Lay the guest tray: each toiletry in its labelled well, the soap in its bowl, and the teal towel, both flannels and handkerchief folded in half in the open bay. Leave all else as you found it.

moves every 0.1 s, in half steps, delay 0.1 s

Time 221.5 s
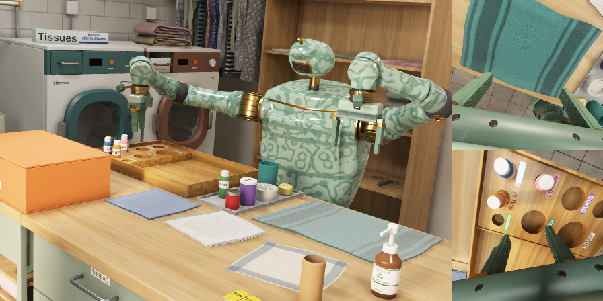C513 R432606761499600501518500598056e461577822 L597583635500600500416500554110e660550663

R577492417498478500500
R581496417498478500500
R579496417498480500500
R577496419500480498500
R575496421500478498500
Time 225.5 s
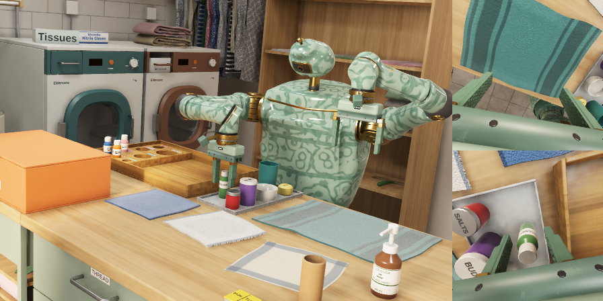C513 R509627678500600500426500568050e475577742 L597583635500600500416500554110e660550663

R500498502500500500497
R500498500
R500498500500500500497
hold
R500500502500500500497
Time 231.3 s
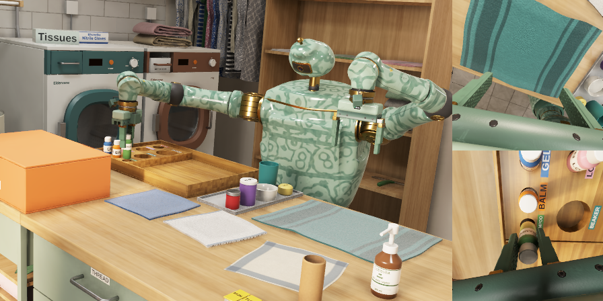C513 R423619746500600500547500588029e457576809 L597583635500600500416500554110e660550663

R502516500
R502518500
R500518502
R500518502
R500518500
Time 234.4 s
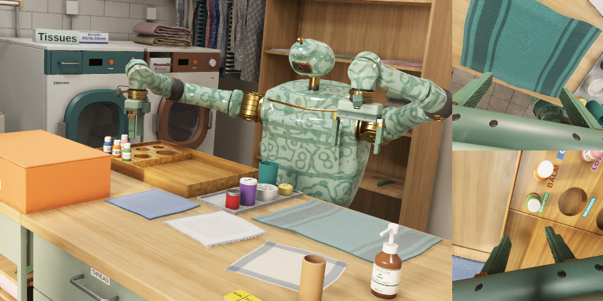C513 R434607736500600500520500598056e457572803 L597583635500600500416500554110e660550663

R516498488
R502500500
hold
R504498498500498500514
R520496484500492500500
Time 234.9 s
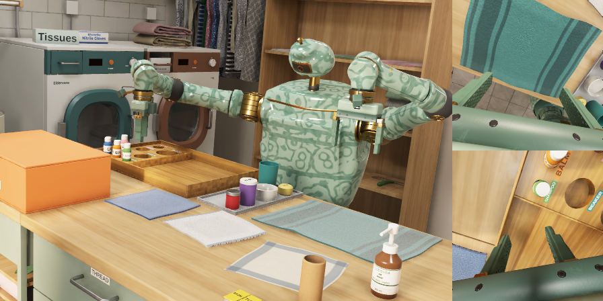C513 R437607733500600500514500599056e457571800 L597583635500600500416500554110e660550663

R538496466500484500500
R558496446500474500500
R571496437500468500500
R577496431500466498500
R577496429500468498500
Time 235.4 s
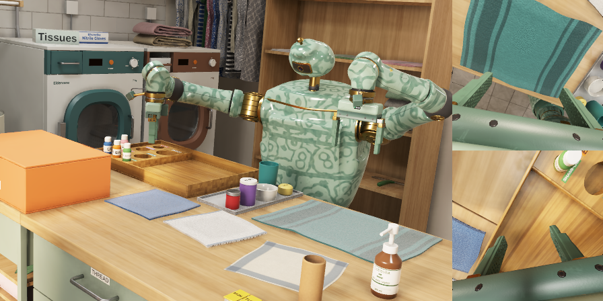C513 R450606721500600500494500600070e457570792 L597583635500600500416500554110e660550663

R577498429500472500500
R577500429500474500500
R577500429498476500500
R577500429498476500500e523500420
R575500429498478500500e527504420
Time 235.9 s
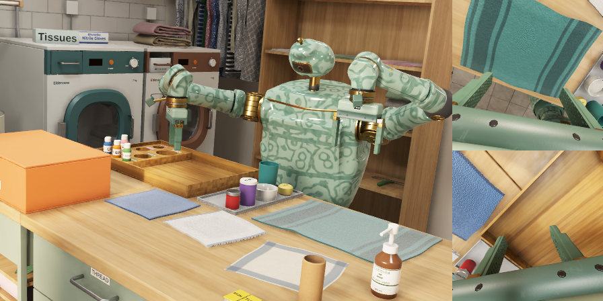C513 R470606701500600500469500595070e460567773 L597583635500600500416500554110e660550663

R575502429500478500500
R575504427500476500500
R575504427498476500500
R575504429498476500500
R575506429498476500500
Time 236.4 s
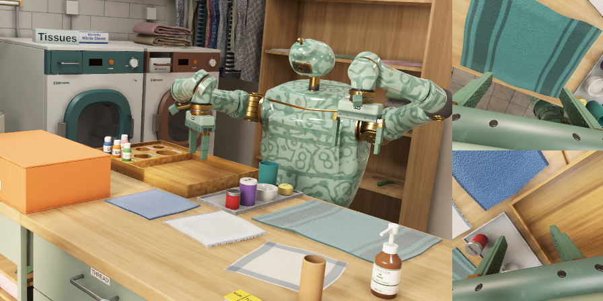C513 R490608682500600501450500586070e469567752 L597583635500600500416500554110e660550663

R573506427498478500500
R573508427498478500500
R573508425498476500500
R571508429498476500500e585506433
R558506440498482500500
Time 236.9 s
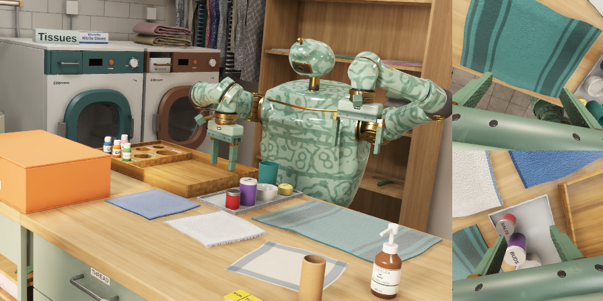C513 R509610662500600501432500574070e487566733 L597583635500600500416500554110e660550663

R540506456498488500500
R520502478498492500500
hold
hold
hold
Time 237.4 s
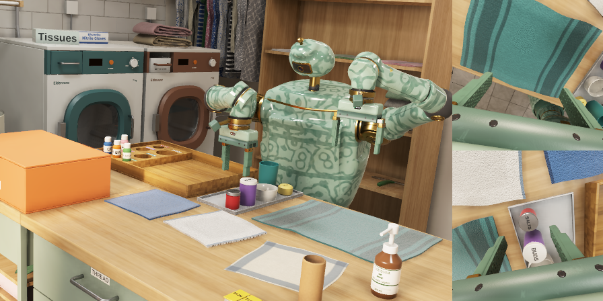C513 R517611655500600500426500568070e500566725 L597583635500600500416500554110e660550663

hold
hold
R496530500
R494562500500502500500
R496574500
R498564500
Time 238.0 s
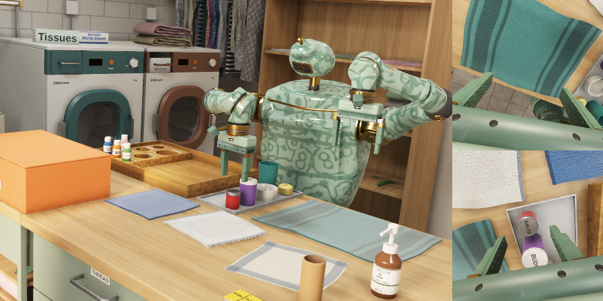C513 R516617655500600500427500568070e498570725 L597583635500600500416500554110e660550663

R500556502
R500548502
R500528500
hold
R502498502
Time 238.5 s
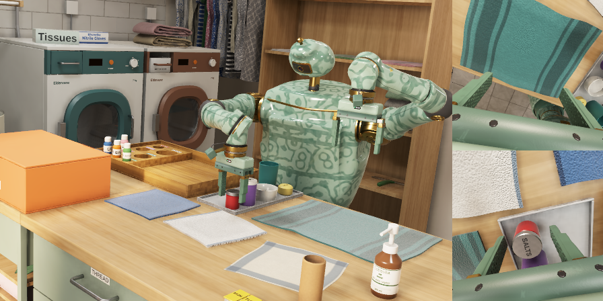C513 R516631655500600500427500568070e497578725 L597583635500600500416500554110e660550663

hold
hold
R500498500500500500497
hold
R500498502500500502497
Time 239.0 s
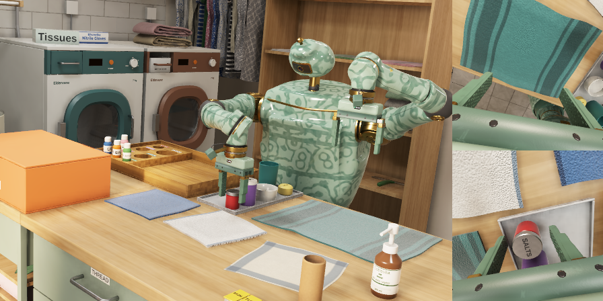C513 R516631655500600500427500568067e497578725 L597583635500600500416500554110e660550663

R500500502
R500500502500500500497
hold
R500498500500500500497
hold
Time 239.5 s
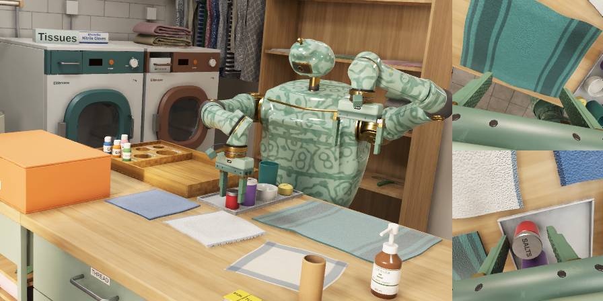C513 R516631655500600500427500568061e497578725 L597583635500600500416500554110e660550663

R502498502500500500497
hold
R500498502500500500497
hold
R500498500500500500497
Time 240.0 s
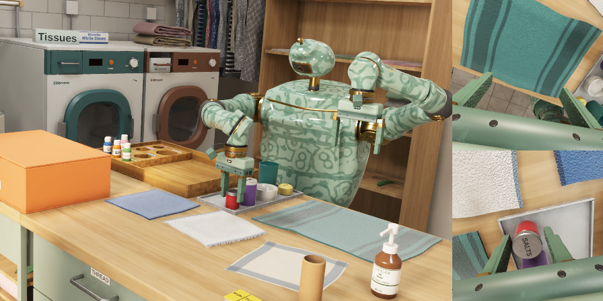C513 R516631655500600500427500568052e497578725 L597583635500600500416500554110e660550663

hold
R500500502500500500497
hold
R500500502500500500497
hold
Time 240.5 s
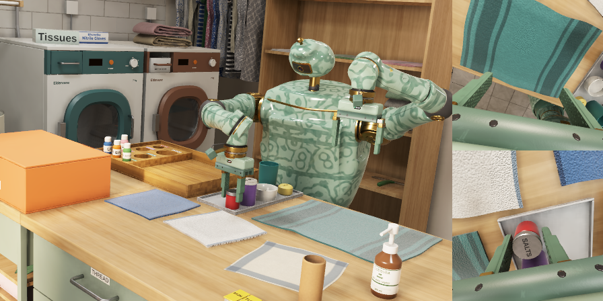C513 R516631655500600500427500568046e497578725 L597583635500600500416500554110e660550663

R500498500500500500497
hold
R502498500500500500497
R502498502
hold
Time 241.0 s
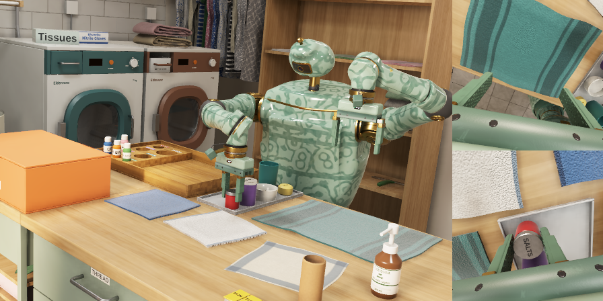C513 R516631655500600500427500568042e497578724 L597583635500600500416500554110e660550663

hold
hold
R500476502
R500452502
R498432504
R498428506e504464502
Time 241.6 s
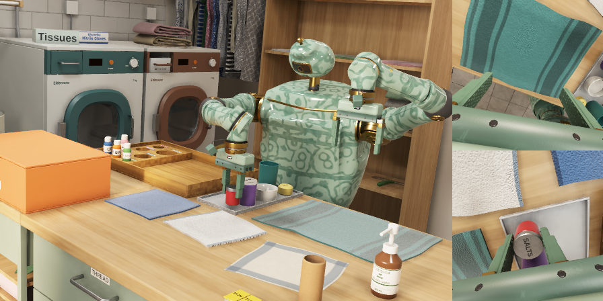C513 R516627655500600500427500568042e497575725 L597583635500600500416500554110e660550663

R496446508500506500500
R494472514500514500500
R486486526500518500500
R482490538500522500500
R474492552500524500500
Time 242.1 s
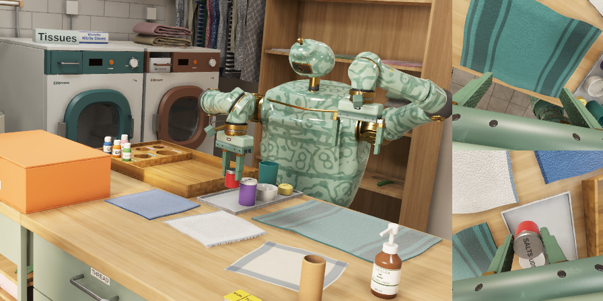C513 R514615658500600500433500574042e494570727 L597583635500600500416500554110e660550663

R469492562500524500500
R463492574500522500500
R461494584502522498500
R457496592502524498500
R453496596502524500500e435514579
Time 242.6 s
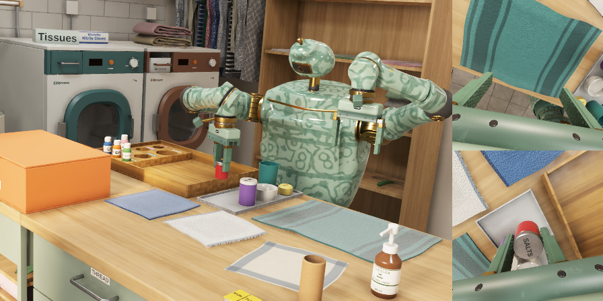C513 R506614675500600499450501586042e477571741 L597583635500600500416500554110e660550663

R451496602502522500500
R451496606502522500500
R451496606502524500500
R451498606502524500500
R451498604502524498500
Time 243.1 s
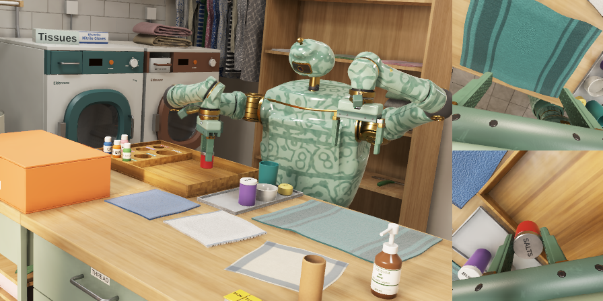C513 R493613701500600499469501595042e462573764 L597583635500600500416500554110e660550663

R451498602500522498500
R455498596500522500500
R459500592502524500500
R461500588502524500500
R461500586502522500500
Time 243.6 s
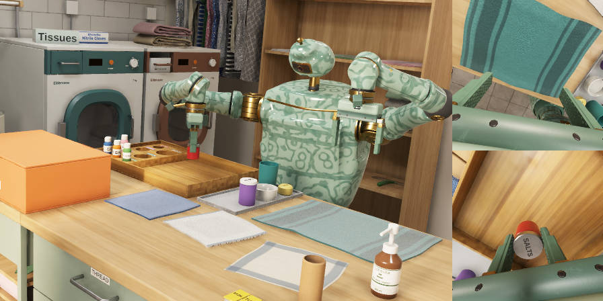C513 R481613726500600499490501600042e456576792 L597583635500600500416500554110e660550663

R461498588502522500500
R459498590500522500500
R459500594500522500500
R459500594502522500500
R459500594502522500500
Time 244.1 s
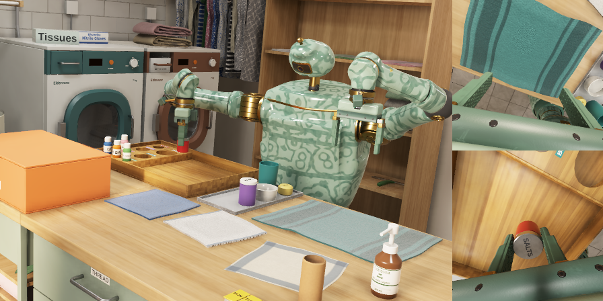C513 R471613749500600499511501599042e460578819 L597583635500600500416500554110e660550663

R461500594500522498500
R461502594500522500500
R461502592500522500500
R461500588502522500500
R463500586502522500500
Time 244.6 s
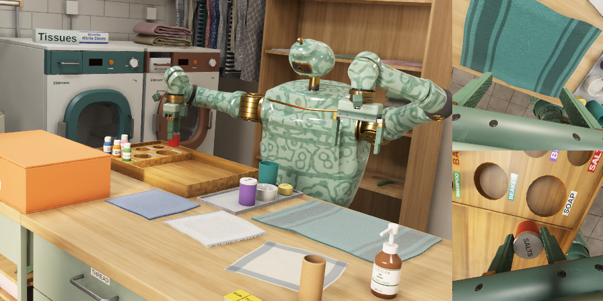C513 R460613773500600499530501595042e472580842 L597583635500600500416500554110e660550663

R465502582502522500500
R465502576500520500500
R469502570500520500500e540502534
R471502564500522500500e534502526
R476504556500520500500e528502520
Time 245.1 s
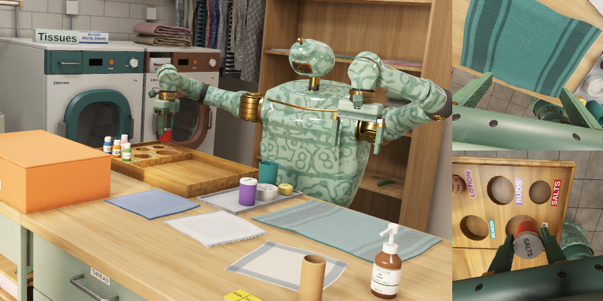C513 R451614794500600499548501588042e485580855 L597583635500600500416500554110e660550663

R478508548502516500500
R480520542500512502500
R484530536500510500500
R488530526500506500500
R492524518500504500500
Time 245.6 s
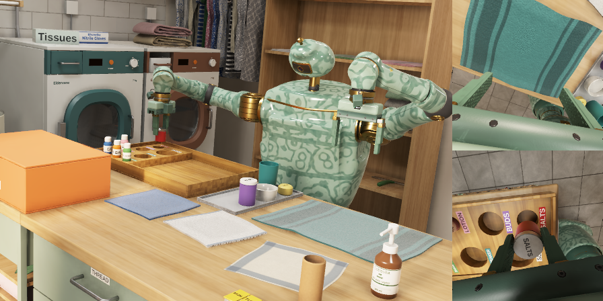C513 R446618806500600499560501580042e492582859 L597583635500600500416500554110e660550663

R496514510
hold
hold
hold
R500500494
R500502490
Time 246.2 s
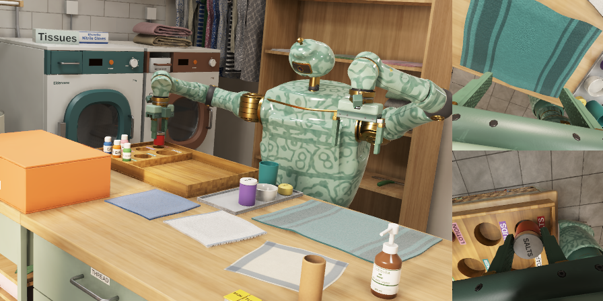C513 R444622809500600499561501579042e493582860 L597583635500600500416500554110e660550663

R500504492
R500504496
R500504500
R500506500e500510500
R500512500
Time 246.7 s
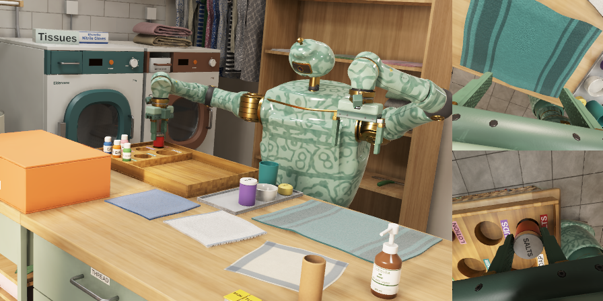C513 R444623807500600499561500579042e492583860 L597583635500600500416500554110e660550663

R500516500
R500516502
R502516502
R502518500
R500516500
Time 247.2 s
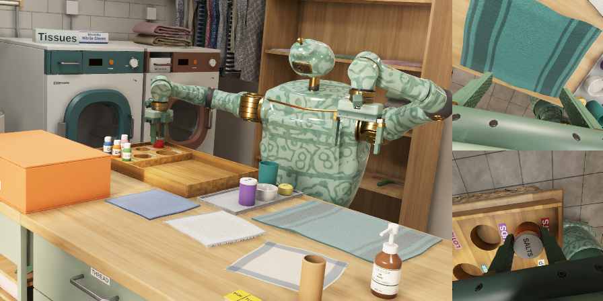C513 R444627807500600499561500579042e493585860 L597583635500600500416500554110e660550663

R500508500
hold
hold
hold
R500500502500502500520
hold
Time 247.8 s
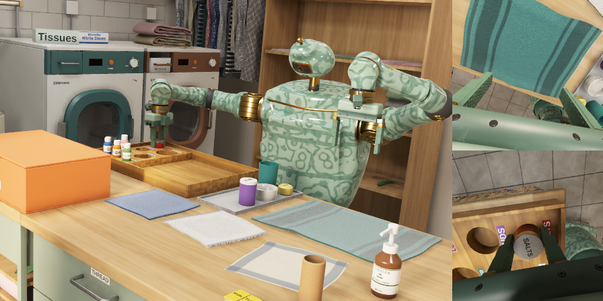C513 R444629807500600499561501579042e493586860 L597583635500600500416500554110e660550663

hold
hold
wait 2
R502478500
R502454500500498500500e494486498
R502436500e492478496
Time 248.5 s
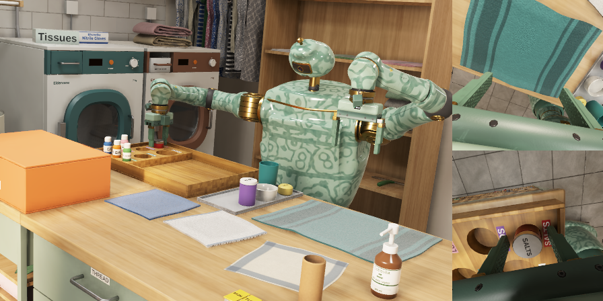C513 R444628807500600499562501578062e493585860 L597583635500600500416500554110e660550663

R500432498500498500500e490472494
R502450494502492500500e490478494
R504470490502486500500
R508482480500480500500
R512486466500476500500
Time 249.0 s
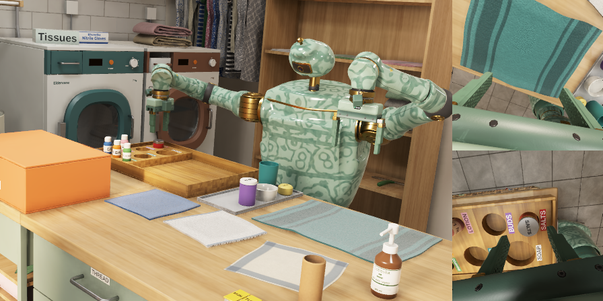C513 R445614806500600500557500582062e490580859 L597583635500600500416500554110e660550663

R518488450500474500500
R522490440500476500500
R527490430500476500500e458502466
R531490420500474500500e450504456
R533492410500474500500e444502446
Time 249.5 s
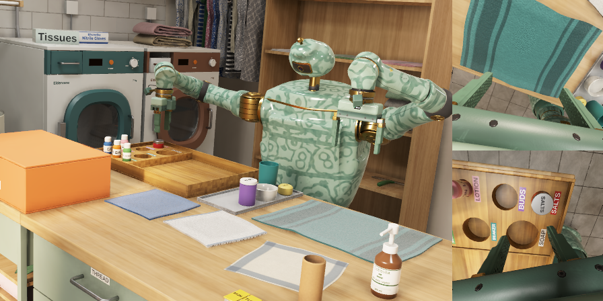C513 R449612792500600500538500593062e483578853 L597583635500600500416500554110e660550663

R537494406500476500500e443500438
R541492402500476500500e441500428
R543492398500476500500e441500416
R545496396500476500500
R545496396498474500500
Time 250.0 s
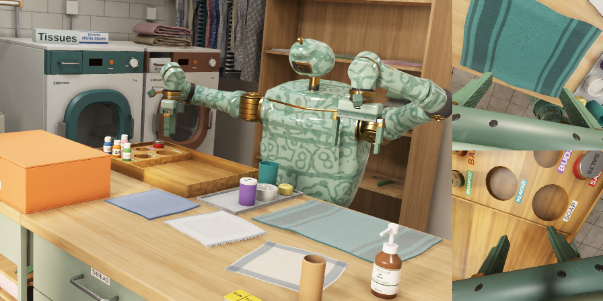C513 R459610767500600501516499599062e467578835 L597583635500600500416500554110e660550663

R547496400498474500500
R549496404500476500500
R549498408500476500500e475494398
R549498412498476500500e483496404
R551498422498476500500e491496410
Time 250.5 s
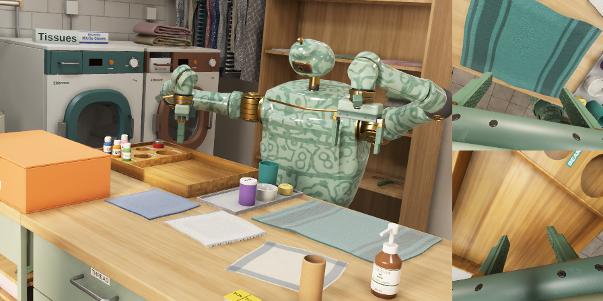C513 R472609741499600501493499600062e457578807 L597583635500600500416500554110e660550663

R551500428500478498500
R549498430500478500500
R551500432498480500500
R551500434498480500500
R551500434498480500500
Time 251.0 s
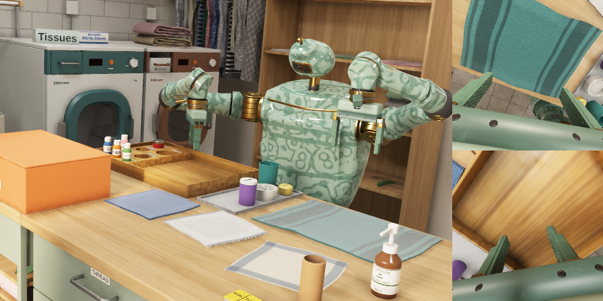C513 R485609722499600501473499596062e456577784 L597583635500600500416500554110e660550663

R551498432498480500500
R553498432500482500500
R553500432500480500500e531498420
R553500432498480500500e533502426
R553500434498480498500e539500426
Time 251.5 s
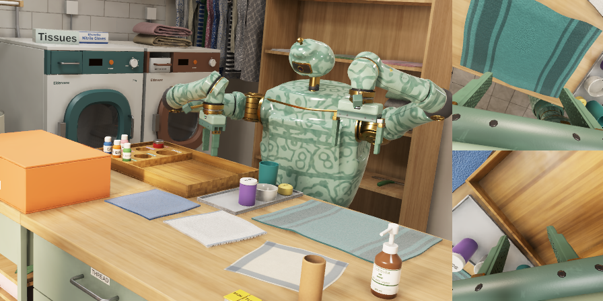C513 R498609704499600501456499590062e463575762 L597583635500600500416500554110e660550663

R553500434498480500500
R555502434500480500500
R555502434500482500500
R557500434498480500500
R557500434498480500500
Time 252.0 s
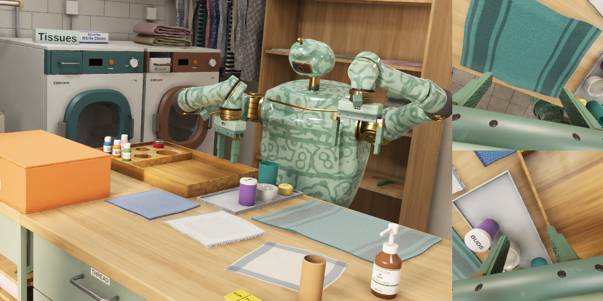C513 R512610686499600502441498581062e474573744 L597583635500600500416500554110e660550663

R557502436498480498500
R555502438498482498500e560500450
R544502448498484500500e556500456
R532500462498488500500
R516500480
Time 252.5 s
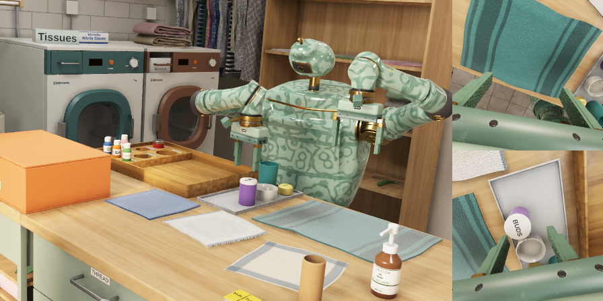C513 R526611670500600501428499569062e490571729 L597583635500600500416500554110e660550663

hold
R500500502
R500498502
R500500502500500500516
R496516500
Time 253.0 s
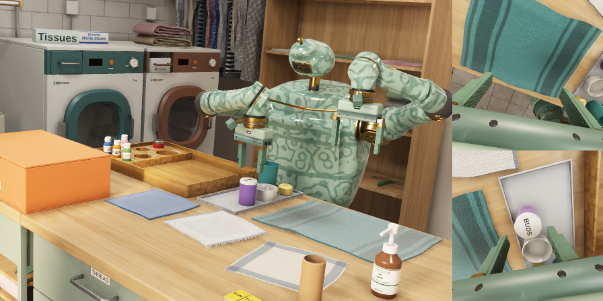C513 R529611667500600500426500568062e493571728 L597583635500600500416500554110e660550663

R492536500498502500500
R494548500
R498552500
R500556500
R500554500
